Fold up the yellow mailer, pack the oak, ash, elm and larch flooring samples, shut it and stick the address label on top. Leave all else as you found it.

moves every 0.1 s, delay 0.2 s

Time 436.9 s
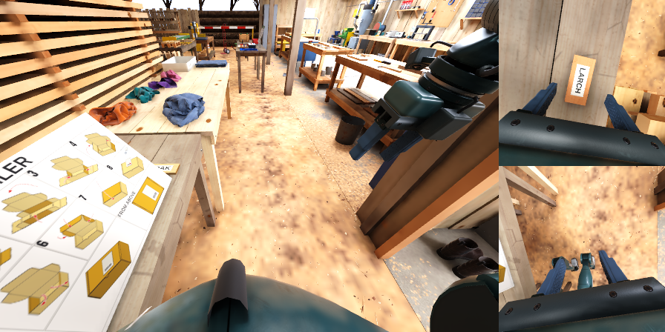C541 R557550314484597519598514512060e626520265 L300594178501596471400500498086e375538189

L503536501
L502534501
L501526501
L500517501
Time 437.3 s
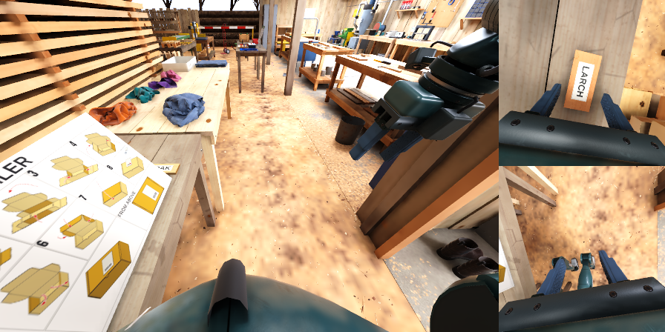C541 R557550314484597519598514512060e627520265 L301608178501596471400500497072e375543189

L500509500500501500500
hold
hold
L500499500500500500473
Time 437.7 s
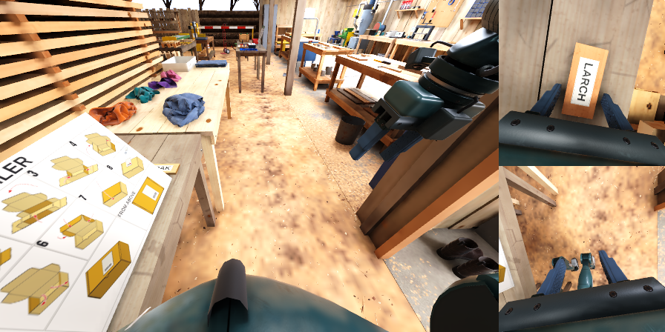C541 R557550314484597519598514512060e627520265 L301611178501596471400500498072e375545190

hold
hold
hold
hold
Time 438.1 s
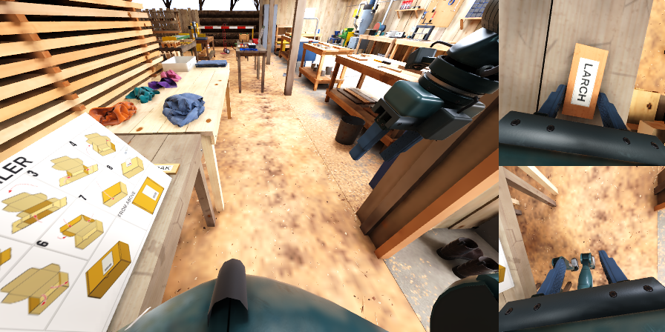C541 R557550314484597519598514512060e627520265 L301611178501596471400500498054e375545190

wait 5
L500500499
hold
hold
hold
L505482511501504499500e505493490
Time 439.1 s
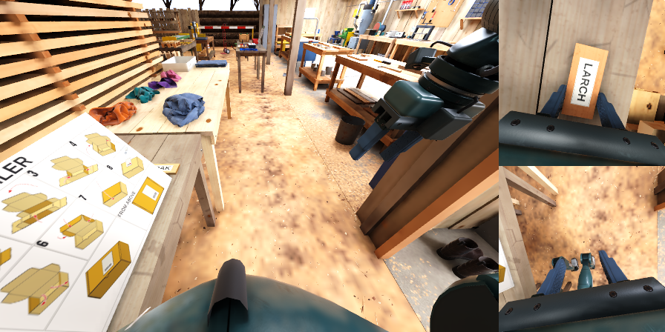C541 R557550314484597519598514512060e627520265 L301611178501596471400500498054e375545190

L510465524501510497500e509484484
L517464539502516495500e509484484
L521476550502521494500
L523483555503524494500
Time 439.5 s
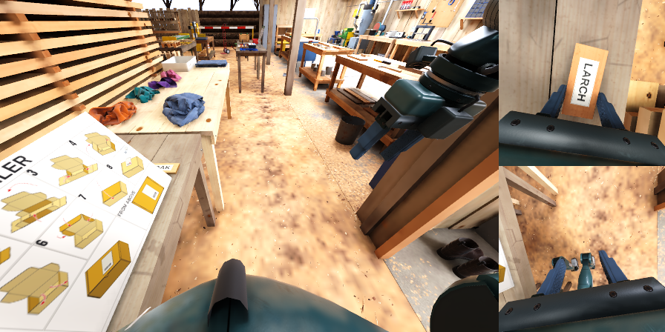C541 R557550314484597519598514512060e626519265 L305600187500596472401504512054e378540185

L525485556503526494500
L526485556503527494500e501498499
L526485557504529495500
L526486557504530497500
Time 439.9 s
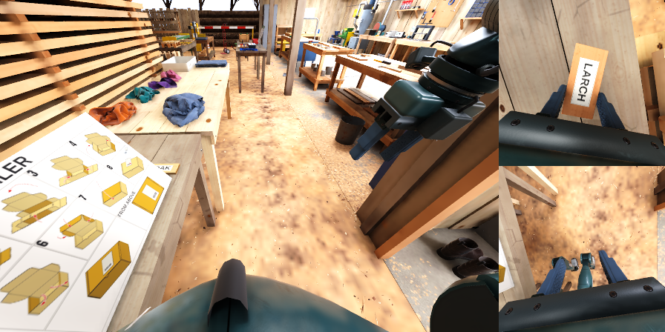C541 R557550314484597519598514512060e626520265 L315593210498597476412510547054e380537182

L527488557504531499500e498500503
L527491557503532501500e497503504
L526493557503533503500e495503507
L526497557502531504500e492500512
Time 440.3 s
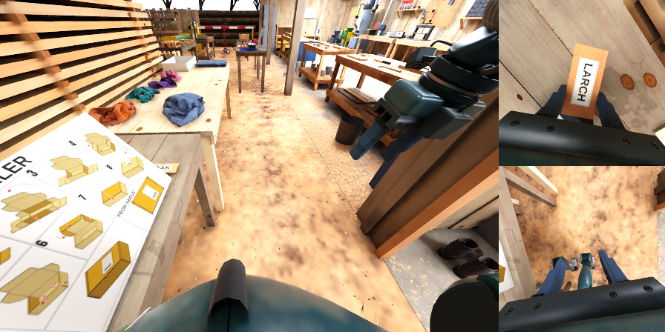C541 R557550314484597519598514512060e626520265 L327587237487598485447506585054e379537184

L526501557501529505500e489502517
L527505557501526505500e487502522
L528509555501523503500e486502526
L529514553501519501500e485502532
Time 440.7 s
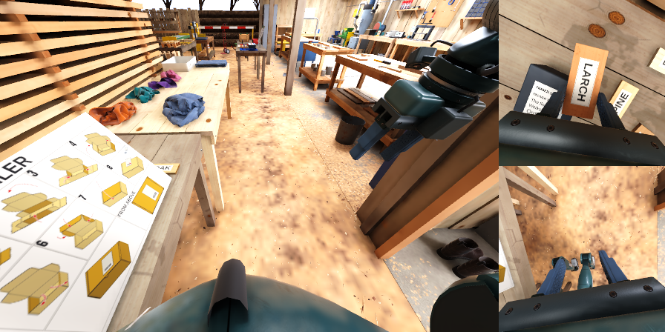C541 R557550314484597519598514512060e627520265 L338588261476597494485503599054e374538191

L530517553501517499500
L531519552502516498500
L530519546502514497500
L520512528501508498500
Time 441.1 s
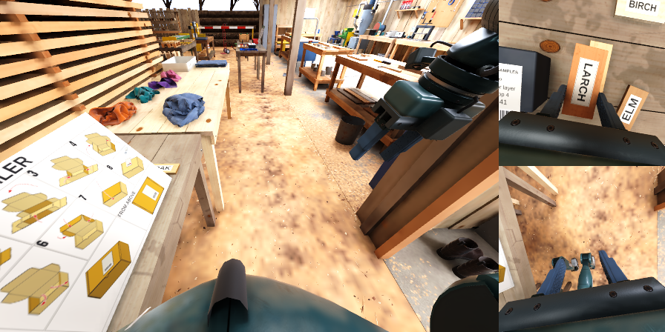C541 R557550314484597519598514512060e627520265 L351596283476597501510501599054e368538205

L507504510
hold
hold
L500500500
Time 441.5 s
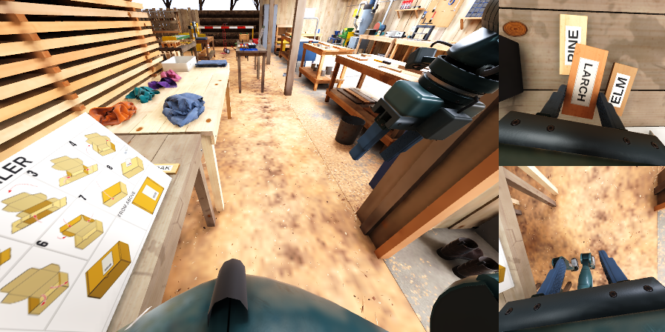C541 R557550314484597519598514512060e627520265 L355598288478597503515500599054e366539211

hold
L501501509
L502502526500501500500
L503503539
L504504543501501500500
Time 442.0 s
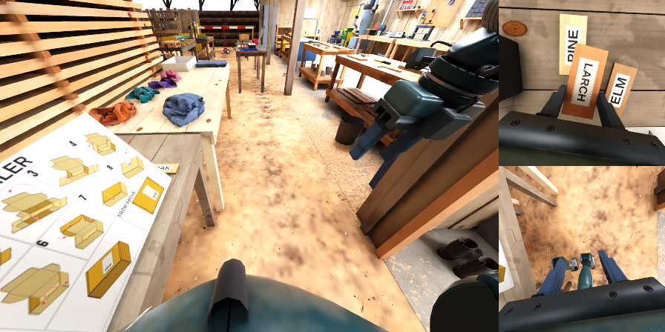C541 R557550314484597519598514512060e627520265 L355598293478597503515501599054e366539216

L503510536501501500500
L502522525
L501526514500501500500
L501519505
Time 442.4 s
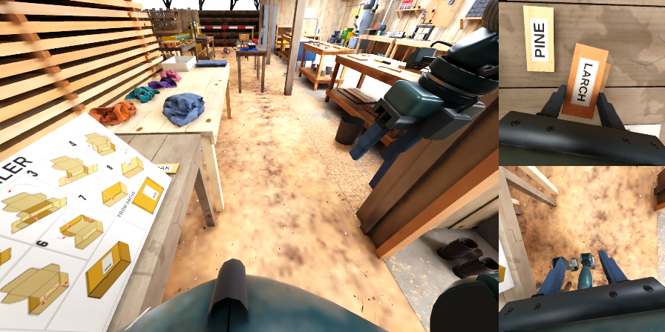C541 R557550314484597519598514512060e626520265 L356603308478598503516500599054e365542231

L500509501500500500512
L500504499500500500500
hold
hold
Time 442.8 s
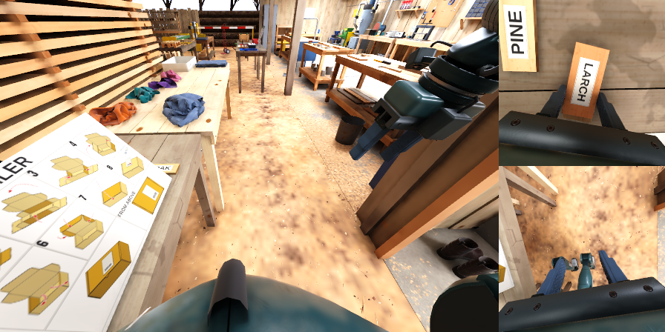C541 R557550314484597519598514512060e627520265 L356609310478597503517500599065e365542233

hold
hold
L500503500500500499500
L500507500500500498500
L500508500500500498479
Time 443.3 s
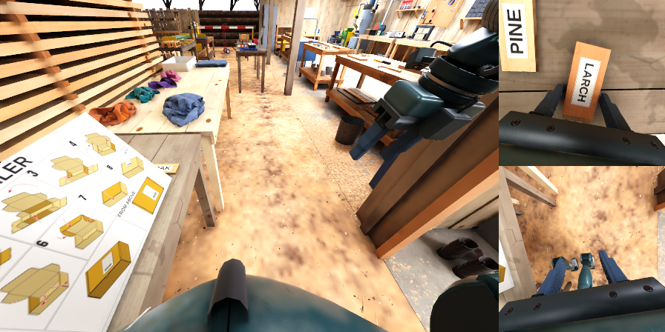C541 R557550314484597519598514512060e627520265 L356609310478597504517500599066e365542233

hold
hold
hold
hold
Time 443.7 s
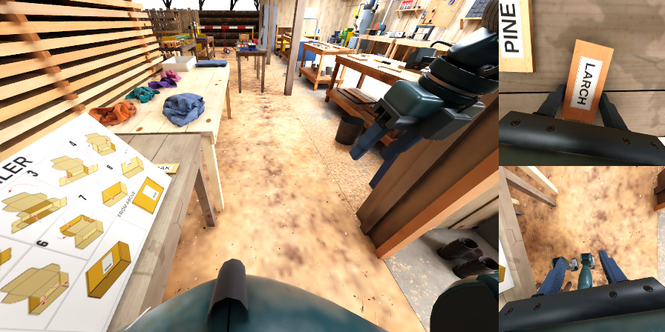C541 R557550314484597519598514512060e627520265 L356611310480598504517500599055e365543233

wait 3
L501474499505500497500
L502449499511501493500
L504436498519501486500
L508437500524503481500e502495456
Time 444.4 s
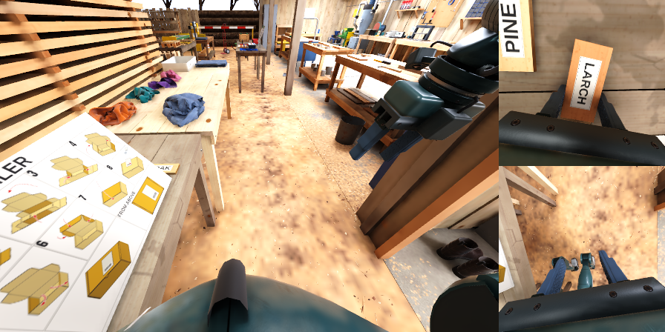C541 R557550314484597519598514512060e627520265 L357604309483598509517494598054e365541227

L512437505525504477500e503499465
L517437510524506474500e503502479
L521437516520508473500e500502498
L524438519515510473500
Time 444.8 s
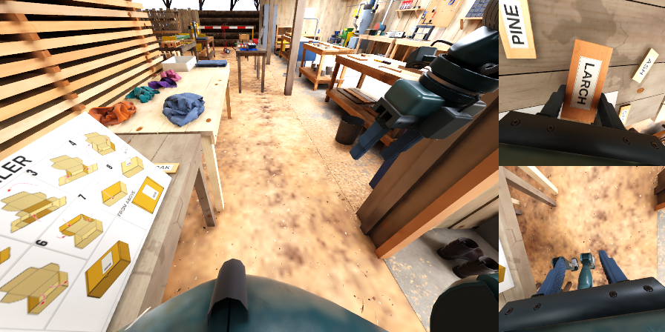C541 R557550314484597519598514512060e626520265 L362573311516588545514453587054e366539213

L527440521510510474500
L530443521506510476500
L534445519502510480500
L537447517498509484500
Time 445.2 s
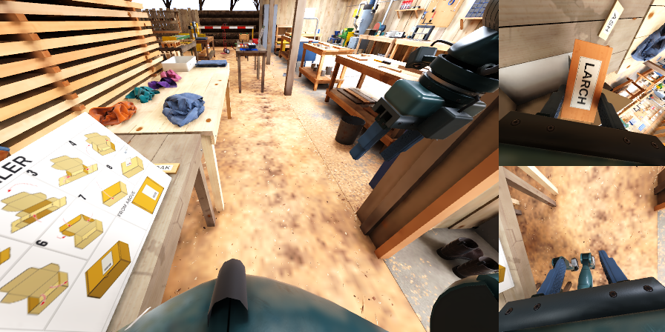C541 R557550314484597519598514512060e627520265 L371551318549569554505436577054e365539222

L542452511493507489500
L546459505488504494500e504487533
L550474495485499502500e504485520
L552490485483494509500
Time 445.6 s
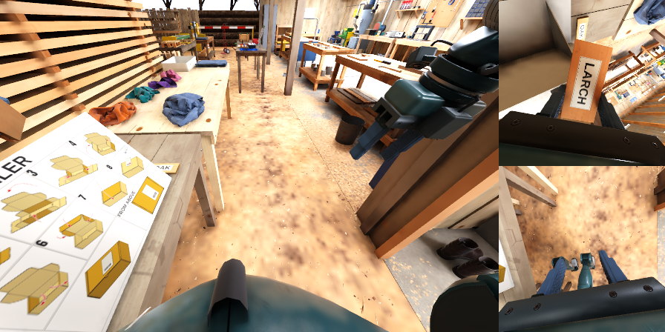C541 R557550314484597519598514512060e627519265 L388529324568559543502440580054e365535238

L550509476483491516500
L545522472484489519500
L540532470486488521500
L537538469488488522500
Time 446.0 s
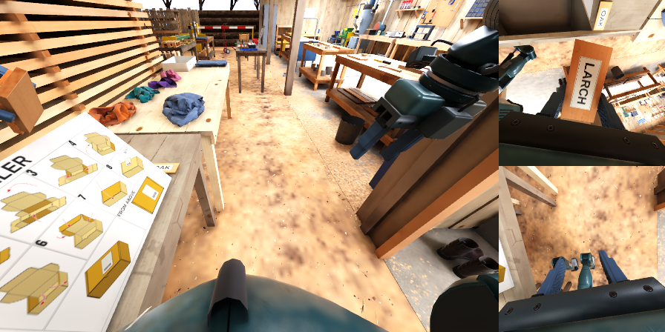C541 R557550314484597519598514512060e626519265 L411529315550581531501464593054e366531241

L534541469490488522500
L529540471492488520500
L517525482495493513500
L506509493
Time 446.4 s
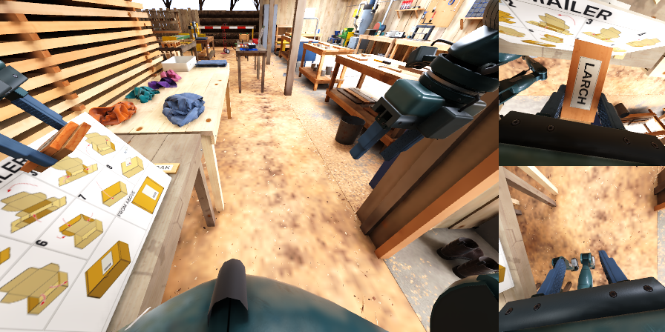C541 R557550314484597519598514512060e626519265 L424544304520595524494477597054e367529245

hold
hold
hold
hold
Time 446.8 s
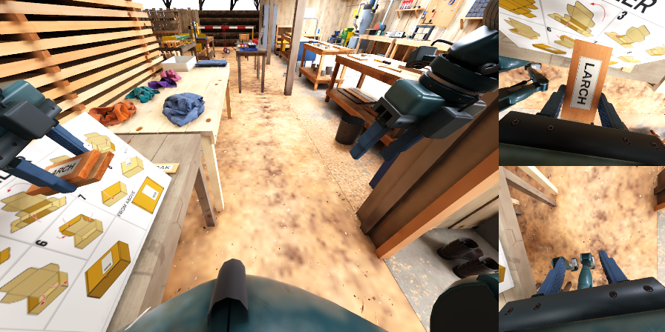C541 R557550314484597519598514512060e627519265 L427548301512597522491479597054e368528246

hold
hold
L500499501
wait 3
B500499503
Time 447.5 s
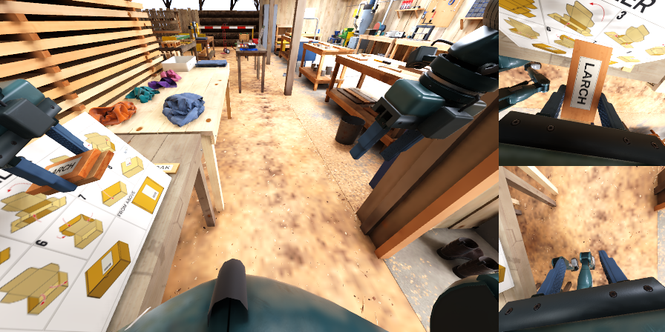C541 R557550314484597519598514512060e626519265 L427548301512597522491479597054e368528247

B502496510
B504492520
B506487531
B507483542
B509480551
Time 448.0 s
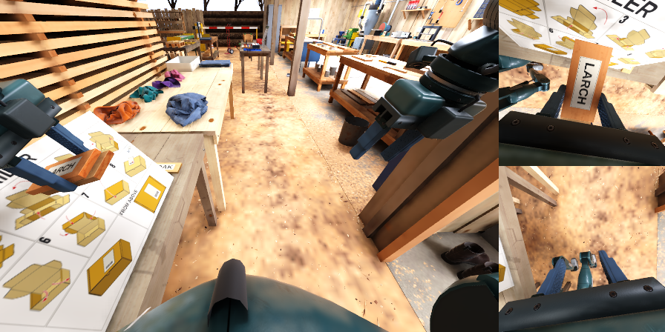C541 R557550314484597519598514512060e627519265 L427548301512597522491479597054e368528247

B511477559
B513474567
B515471573
B516470577
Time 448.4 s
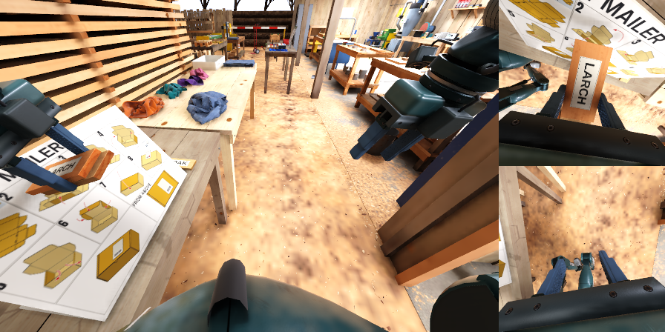C541 R557549314484597519598514512060e627519269 L427548301512597522491479597054e369528244

B516469579
B516469581
B516469582
B516470580
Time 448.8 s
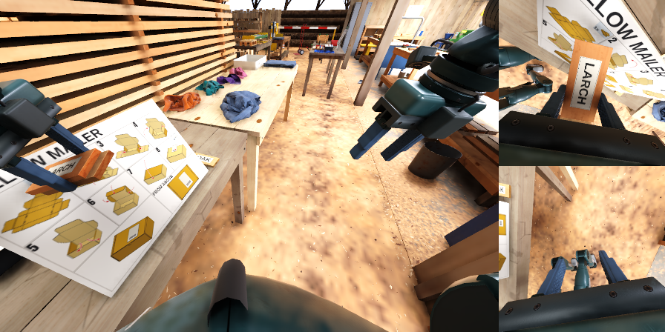C541 R557550314484597519598514512060e627519270 L427548301512597522491479597054e369528243

B515471576
B514472571
B513475565
B511478557
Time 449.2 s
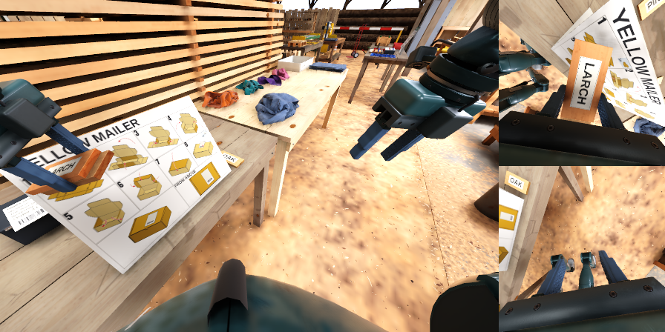C541 R557550314484597519598514512060e627519269 L427548301512597522491479597054e369528244

B509481549
B507484539
B505488529
L500500500 B503493518
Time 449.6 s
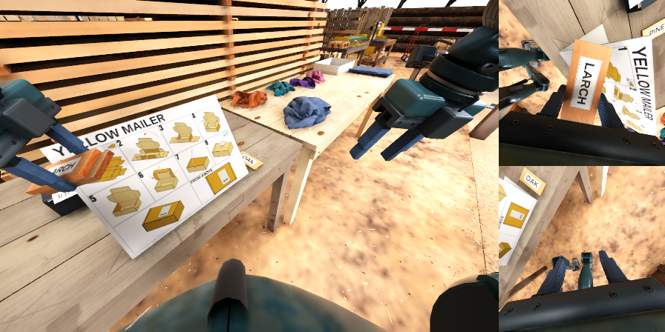C541 R557550314484597519598514512060e626519265 L427548301512597522491479597054e368528247

B502497509
B505500510
B511501521
B519501538
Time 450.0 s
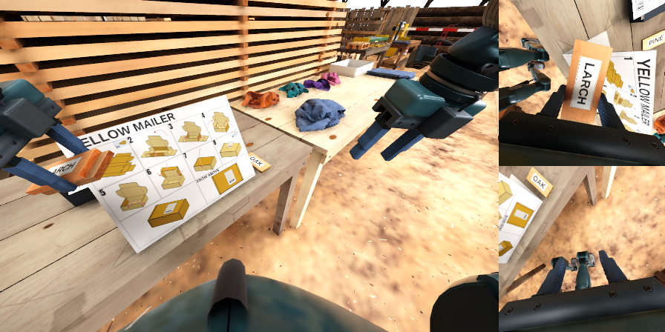C541 R557550314484597519598514512060e626519265 L427548301512597522491479597054e368528247

B527502552
B533502563
B536503570
B537503573
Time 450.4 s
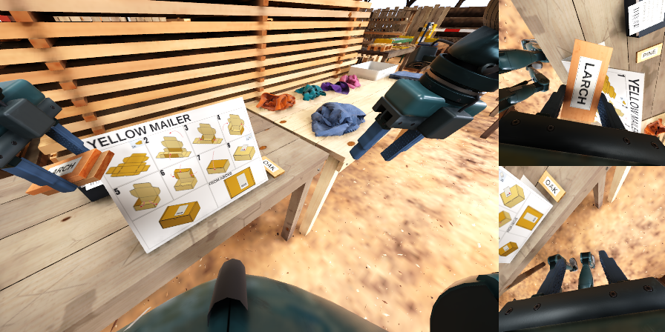C541 R557550314484597519598514512060e625520270 L427548301512597522491479597054e367528245

B536503572
B534503567
B530502558
B523502545
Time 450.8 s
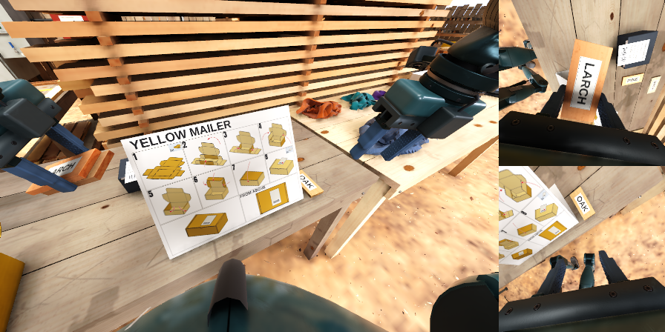C541 R557550314484597519598514512060e625519270 L427548301512597522491479597054e367528245

B515501530
B507500514
hold
hold
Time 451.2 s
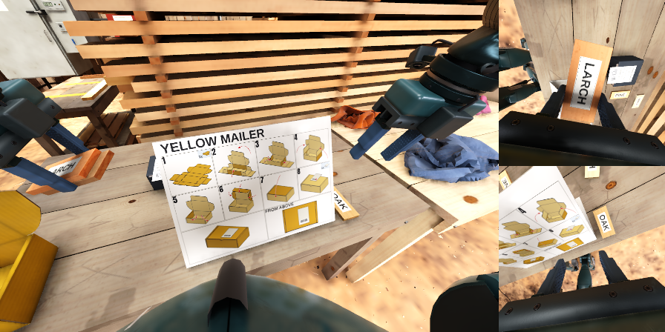C541 R557550314484597519598514512060e627519265 L427548301512597522491479597054e368528246

hold
hold
L500500500
hold
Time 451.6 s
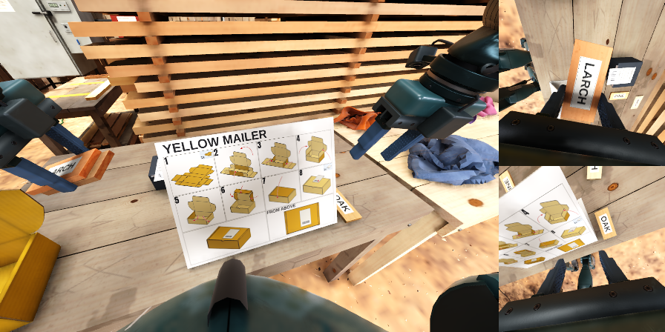C541 R557550314484597519598514512060e626519265 L427548301512597522491479597054e368528247

hold
R482514511496493510500 L481513491
R465529520493486521500 L462527481
R465541517496487528500 L453533477
R476546507502493530506 L454532477500499500500
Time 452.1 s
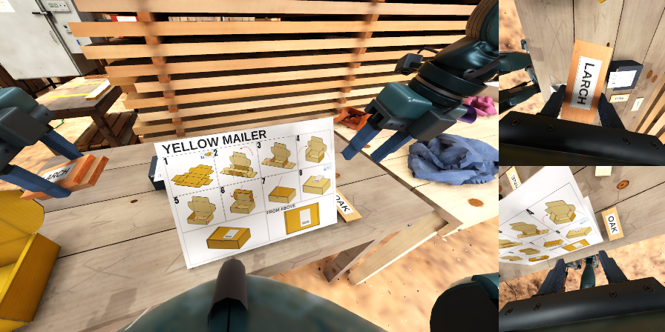C541 R548558319464593510592533522060e626522268 L417556296512597522491479597054e366533236

R496548494508500527500 L455530476
R512545486513506520500 L453530477501498500500
R531539485514509504500 L451528477500493502500e513516449
R544533490512509487500 L449527476499489505500e515513457
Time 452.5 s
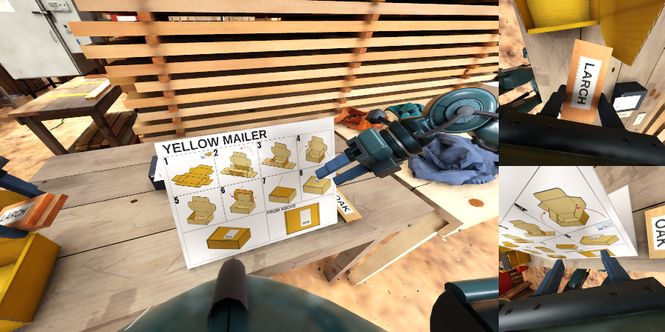C541 R548577316436574522577558527066e633539252 L397569287512597523488478597054e367542210

R547530502507506474500e500511481 L448527475494487508500e512508469
R545528513502502468500 L448527472489485511500e508502480
R542527523498499465500e499484537 L447525471485485513500
R537524525497498467500 L447521472483486513500e501492496
